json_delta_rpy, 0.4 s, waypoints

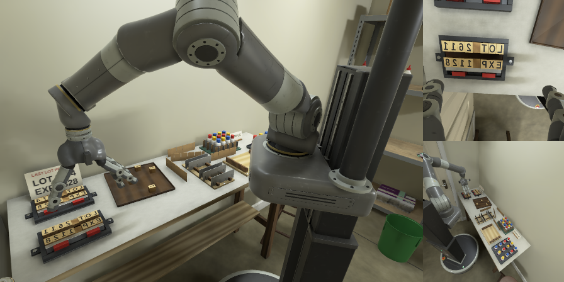R 617 172 147, 0 0 -100, -63 -78 0, 152, tips 0 -92 176, 30 124 157, 0 91 178, -30 124 157. Base. Camera 186 667 571, 15 -91 -39, -98 -18 6

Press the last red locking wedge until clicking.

{"arm": {"position": {"x": -2.9, "y": -6.3, "z": 3.9}, "rotation": {"roll": -0.2, "pitch": 0.2, "yaw": 0.0}, "thumb": {"thumb_x": 0.0, "thumb_y": 0.4, "thumb_z": -0.6}, "index": {"index_x": 0.0, "index_y": 0.3, "index_z": 0.2}, "middle": {"middle_x": 0.0, "middle_y": -0.2, "middle_z": 0.1}}, "base": {"forward": -0.2, "left": 0.0, "turn_left": 0.0}}
